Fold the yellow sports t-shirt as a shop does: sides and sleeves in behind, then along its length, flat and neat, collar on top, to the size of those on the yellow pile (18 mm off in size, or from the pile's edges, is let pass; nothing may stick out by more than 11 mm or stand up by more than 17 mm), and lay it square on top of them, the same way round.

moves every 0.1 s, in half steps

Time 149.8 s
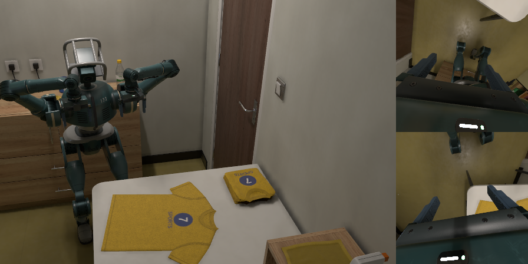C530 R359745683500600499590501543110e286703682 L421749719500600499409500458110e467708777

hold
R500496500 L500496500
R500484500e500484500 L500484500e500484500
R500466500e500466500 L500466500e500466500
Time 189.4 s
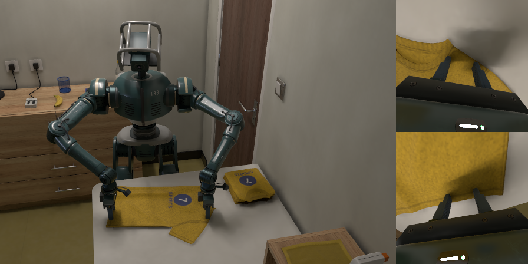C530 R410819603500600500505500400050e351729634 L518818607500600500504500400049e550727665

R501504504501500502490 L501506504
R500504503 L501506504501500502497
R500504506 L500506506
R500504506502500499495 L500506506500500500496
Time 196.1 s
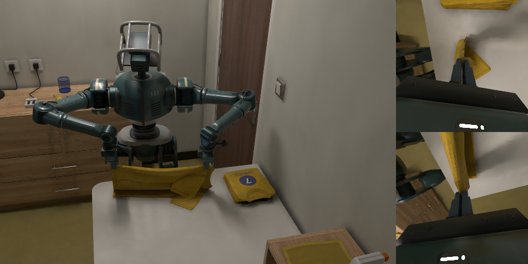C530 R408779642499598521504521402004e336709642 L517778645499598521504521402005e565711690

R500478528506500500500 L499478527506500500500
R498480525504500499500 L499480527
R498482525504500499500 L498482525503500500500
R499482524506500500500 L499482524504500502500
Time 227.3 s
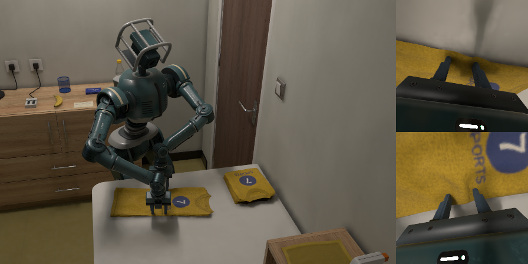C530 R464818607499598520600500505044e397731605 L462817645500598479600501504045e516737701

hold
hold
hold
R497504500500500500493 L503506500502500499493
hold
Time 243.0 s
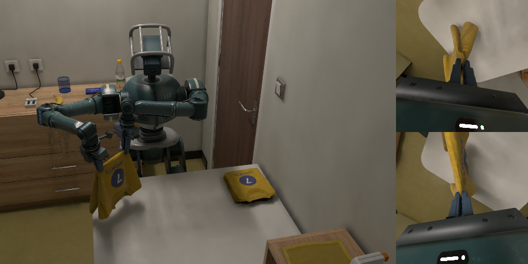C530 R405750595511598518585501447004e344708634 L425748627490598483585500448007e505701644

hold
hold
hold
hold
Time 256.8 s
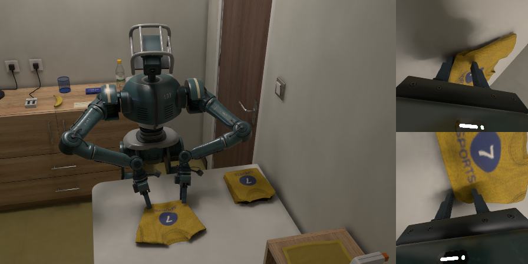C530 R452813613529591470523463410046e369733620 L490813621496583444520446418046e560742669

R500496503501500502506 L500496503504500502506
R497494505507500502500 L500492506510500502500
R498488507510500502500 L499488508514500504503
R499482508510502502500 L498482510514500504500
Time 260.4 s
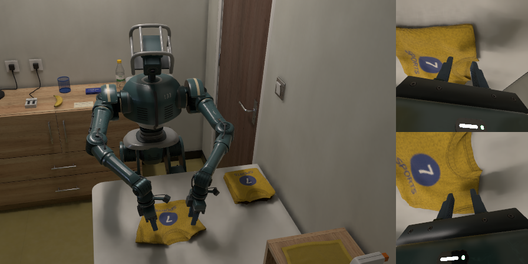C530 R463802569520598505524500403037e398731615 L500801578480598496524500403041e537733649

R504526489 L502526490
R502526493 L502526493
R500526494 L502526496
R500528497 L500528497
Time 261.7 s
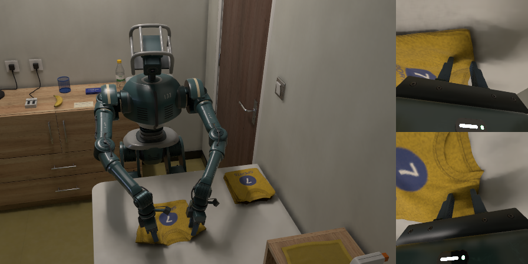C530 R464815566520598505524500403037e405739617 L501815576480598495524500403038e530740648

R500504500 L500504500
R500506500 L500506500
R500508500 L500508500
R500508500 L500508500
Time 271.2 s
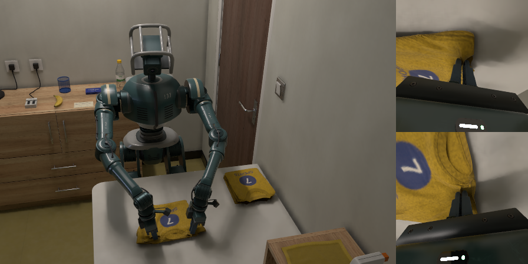C530 R464817566520598506524501403002e406740618 L501816576480598494524499403006e530741648

R500492500 L498494501
R500484503 L500488503503500500500
R500478506498502501500 L500482506
R501478507 L496480508
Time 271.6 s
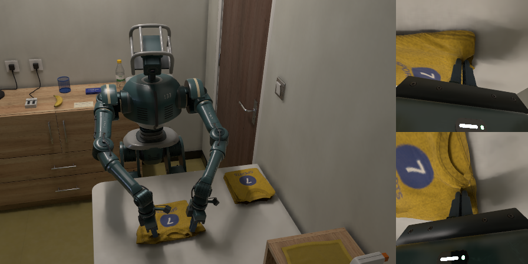C530 R464813567520598505523500403002e404738617 L501814577480598496524501403005e531740649

R499476508 L498478510
R498476510 L499478508
R496476511 L498476510
R498476513 L496476511
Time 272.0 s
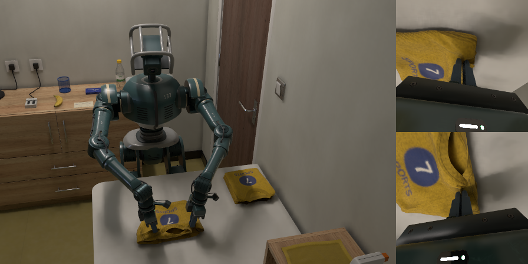C530 R463809570520598505523500403002e399735616 L500809579480598495524500403005e536737650

R497474515e478476495 L496476514
R497474518e478474495 L496476517
R496474519 L494476521
R495474522 L495474522
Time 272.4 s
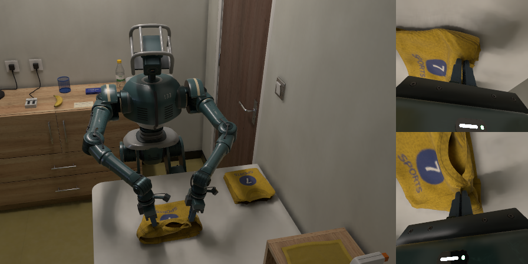C530 R462803573520598505523500403002e395730615 L499803583480598495524500403005e541734651

R494472524 L495472525
R494474524 L494474524
R496484514 L494484515e514486507
L498494504e503488500
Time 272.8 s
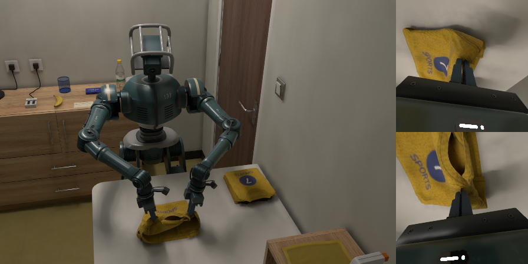C530 R461799577520598504523500403002e390726615 L498799586480598495524500403005e545731653

hold
hold
hold
hold
R497484515 L496484514
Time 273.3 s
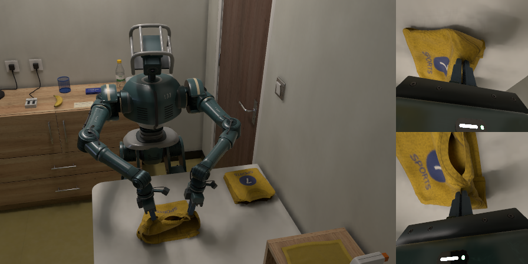C530 R461799577520598505523500403002e390726615 L498799586480598496524501403005e545730653

R493466529499498498500 L492466528
R490456535 L493456535
R493460535 L493460535
R493464535 L491464533
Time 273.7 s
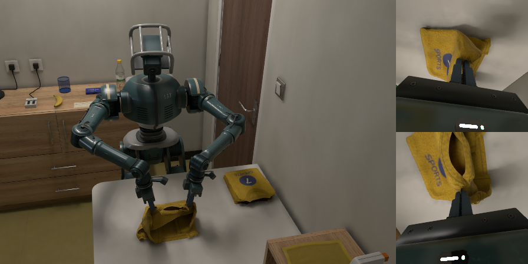C530 R460791584520598504524499403002e383721615 L497791593480598495524500403005e550725656

R493464535 L490464535
R491464536 L490466537
R493466538 L491466536
R493468538 L491468536
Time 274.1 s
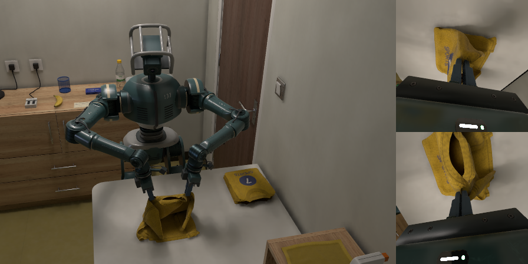C530 R458783593520598504524499403002e378716616 L494783601480598495524500403005e555721659

R490470537 L490468537
R490470537 L491470539
R491472536 L491472536
R495482522 L494484524
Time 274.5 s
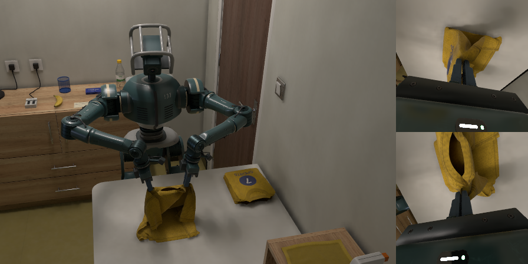C530 R456777600520598504524499403002e373713618 L493777609480598495524500403005e558718662

hold
R500500500 L500500500
R500500500502500499500
hold
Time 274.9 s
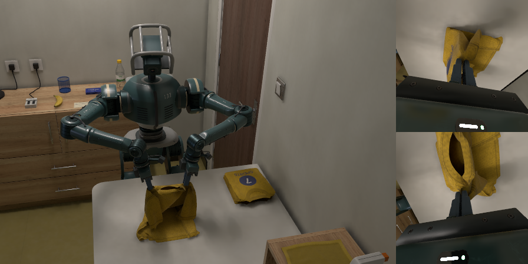C530 R456776601521598505524500403002e373713618 L492776610480598495524500403005e559718663

hold
hold
hold
B496500500
B485500500
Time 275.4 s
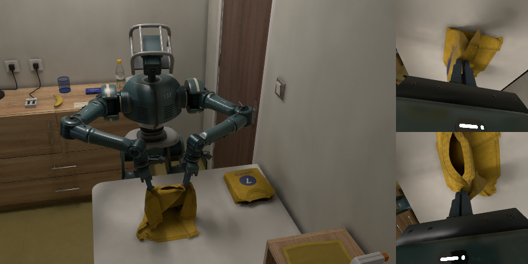C530 R455777601521598505524500403002e372713618 L492777610480598496524501403005e559718663

B470500500
L498496504498500501500 B456500500
B447500500
B446500500
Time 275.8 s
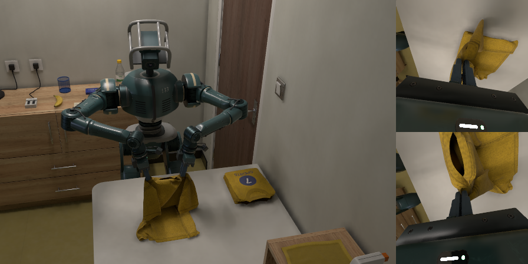C530 R451776620521598505524500403002e368713634 L487776629479598495524500403005e555718680

B452500501
B464500501
B481500500
hold
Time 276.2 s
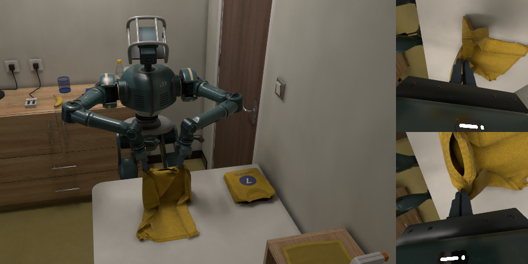C530 R448776633521598504524499403002e365713650 L484776642480598495524500403005e551718695

hold
hold
hold
hold
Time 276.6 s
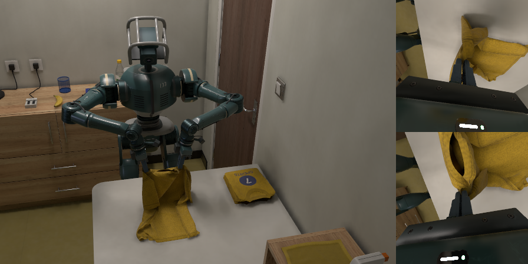C530 R448776632521598505524500403002e365713649 L485776641479598495524500403005e551718695

hold
hold
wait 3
R496508511 L498508513
R494518524 L495518525
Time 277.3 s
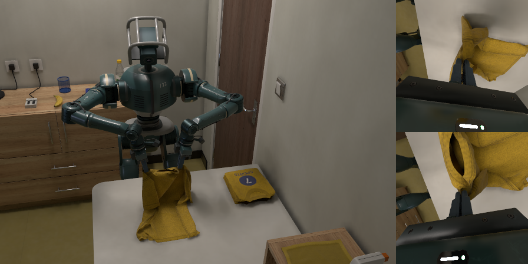C530 R448777633521598505524500403002e364713650 L484777642479598495524500403005e551718695

R490524532 L493524532
R490524532 L492524531
R492524531501500502500 L492524531
R492526531 L493526532
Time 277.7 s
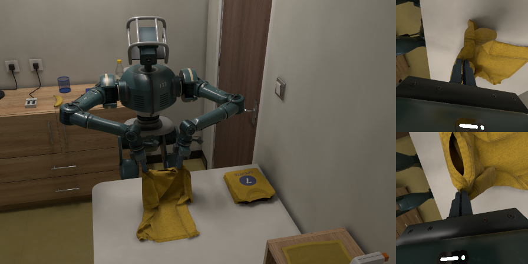C530 R446782640521598505524500403002e362715650 L483782649480598495524500403005e553720697

R492528531 L493528532
R492530531 L493530532
R491532533 L493532532
R491534533 L494534534
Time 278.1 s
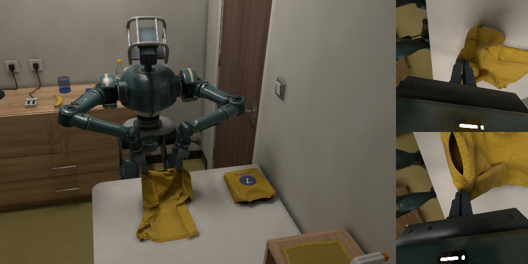C530 R444789646520598505524500403002e360717651 L481788656479598495524500403005e555723699

R491536533 L493538535
R490540535 L491538533
R490540535 L491540536
R490540535 L493540535
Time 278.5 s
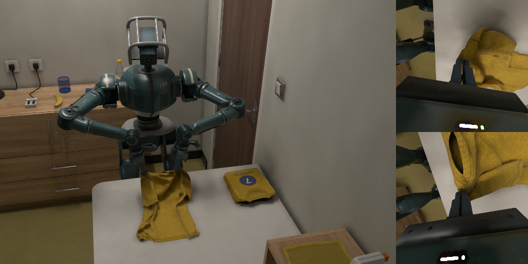C530 R442797654520598505524500403002e359721651 L480797663479598495524500403005e556727700

R491538533e500510500 L493538535
R491538533498500501500e504512499 L493538535
R492534531496500501500 L493534532496500498500
R491532533494500500500 L493532532493500498500
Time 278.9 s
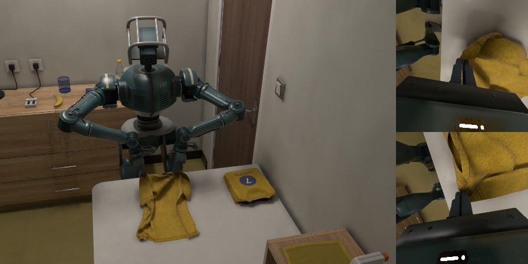C530 R440805661520598504524499403002e359725651 L478805670480598494524499403005e556732701

R491530533493500498500 L493530532493500498500e498512501
R492528531493500498500 L493528532493500498500
R493526529493500498500 L492524531493500498500
R493522529493500498500 L493522529493500498500
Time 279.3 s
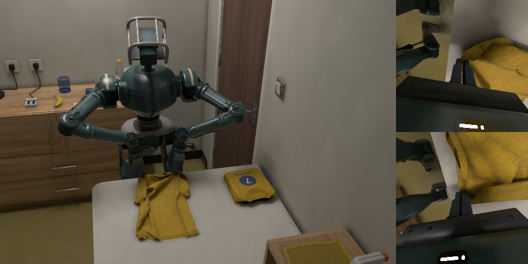C530 R439810667522598499524494403002e359729652 L476811677481598489524494403005e556735702

R492520528492500499500 L493520526493500498500
R494518524492500499500 L494516524493500498500
R495514522493500498500 L495514522493500498500
R494510521494500500500 L495512522493502498500
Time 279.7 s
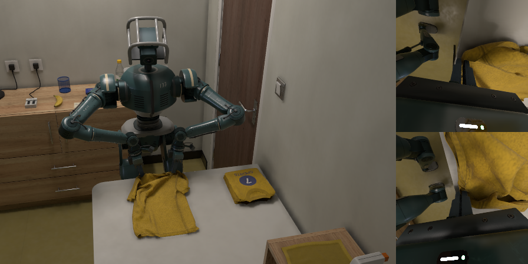C530 R437814673523597494524488404002e359734652 L475814682482597484524488404005e556739703

R496506514 L498506513
hold
L500500500
R500500500499500498500
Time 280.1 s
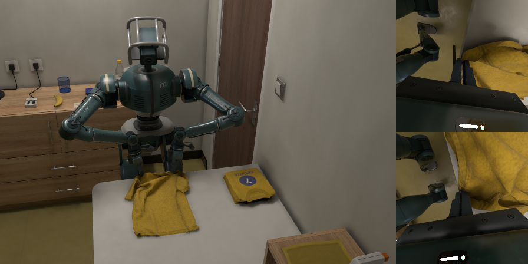C530 R437815674523597492524487404002e359735652 L475815684483597482523486404005e555740703

hold
hold
R500500500500500500511 L500500500500498500508
R500498500500500500525 L498500501500498500522
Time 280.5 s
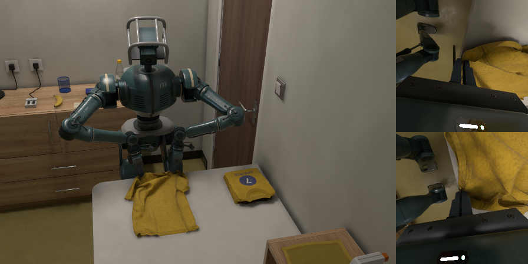C530 R437815675524597492524486404002e359736653 L475815684483597482523486404006e555740703

L500498503
R500496500500500500529 L500498503500500500525
R500496503 L500496503
R500496503500500500525 L498496504500500500520
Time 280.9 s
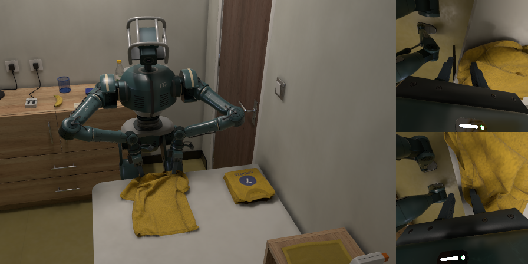C530 R437814675523597492524486404039e359735653 L474815684483597482524486404042e555741703

R500496503 L500494503
R498494504500500500509 L500494503500500500507
R497488505503500500500 L500490506503500500500
R497484505506500500500 L498484507504500502500
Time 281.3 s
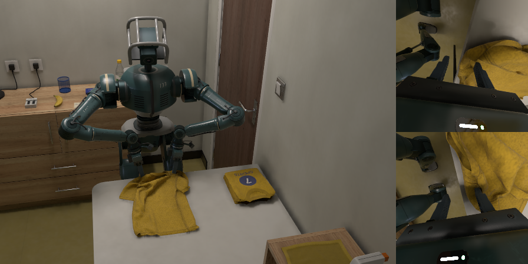C530 R436813676524597492524487404057e358735653 L474813685483597483524487404057e556740703

R496478508507500502500e500478497 L498478507506500500500
R498472510507500502503 L499472508506500500503
R496468508507500502500 L499468508507500502500
R495466504507500502496 L501466507507500502496
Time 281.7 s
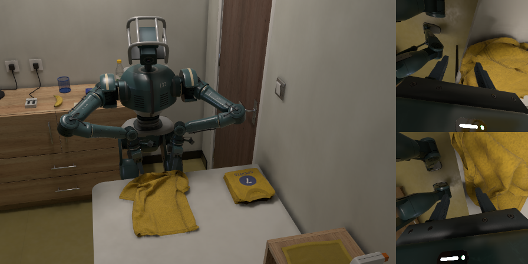C530 R436807677522597497524492403060e357730652 L474807687482597487524491403060e557736703

R499464498505500503500 L506464500506500500500
R498464491504500505496 L509464495506500498494
R496462480502500506500 L516462484507500496500
R493460470502500506496 L519460476507500496496e508460501
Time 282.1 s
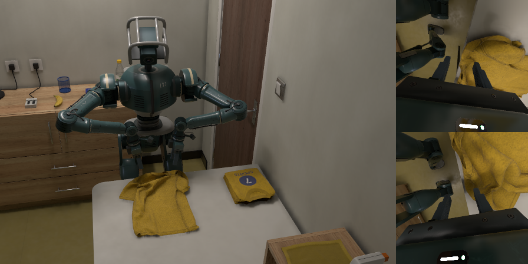C530 R435800676519598500524495403052e356724652 L476800686483598491524496403052e558731703

R491456461504500505500 L525456468505498496500
R490452454505500506496 L529454463505498496496
R489450447505500506500e486460509 L534452456506500498500
R489454447504500505500 L534454456506500498500
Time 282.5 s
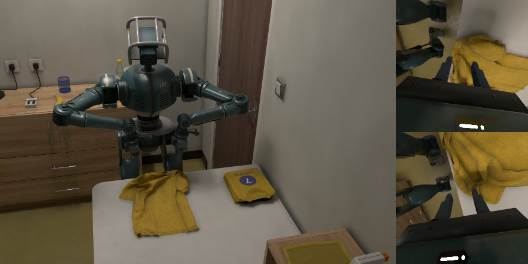C530 R433790666515599503524499403044e353716654 L482790678485599495524499403044e560723705

R494470465 L522470473
R497488487 L508488491502500499500
hold
hold
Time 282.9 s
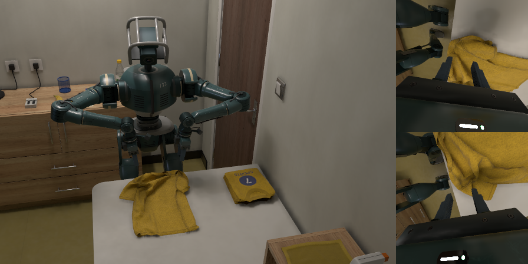C530 R432786661514599504524500403044e351714655 L485786675486599497524500403044e561721706

hold
hold
B505499497
B516497488
B532493476
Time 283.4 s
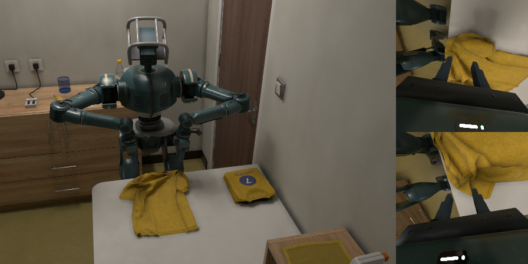C530 R430785658514599503522500402044e350714653 L484786670486599497522500402044e560721702

B545490466
L499502496 B551489461
B549489462
B541491469
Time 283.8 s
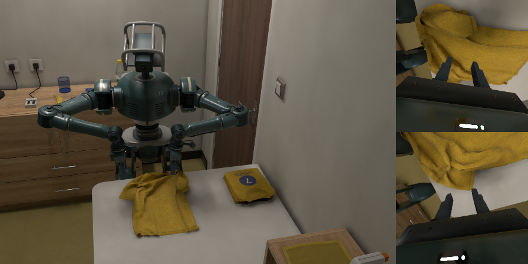C530 R421786640514599502512500401044e340714643 L476786647486599499513500401044e555721669

B526494480
hold
hold
R501498504498500501500
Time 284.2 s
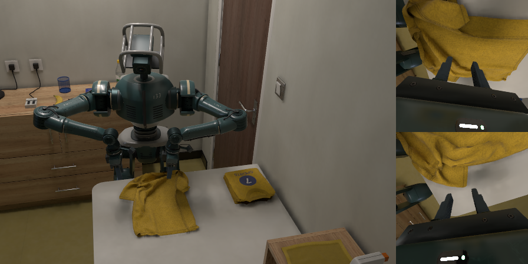C530 R418786634514599501509500400044e337714640 L472786639486599499509500400044e552721658

hold
hold
hold
hold
